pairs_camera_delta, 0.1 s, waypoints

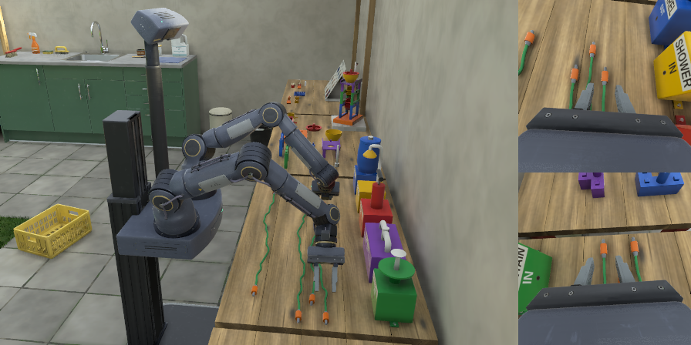R 200 349 1386, -6 95 -32, -100 -3 7, 40. L 277 103 1951, 8 41 91, 99 5 -11, 40. Base. Camera 944, 0 -92 -40

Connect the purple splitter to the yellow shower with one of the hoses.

R: position x=-1 y=+9 z=-2 rotation rx=+0.0 ry=-0.3 rz=-0.2 grip=-6 | L: position x=+1 y=+5 z=+9 rotation rx=-0.2 ry=+0.5 rz=-0.1 grip=-6 | base forward=+0 left=+0 turn_left=+0.0
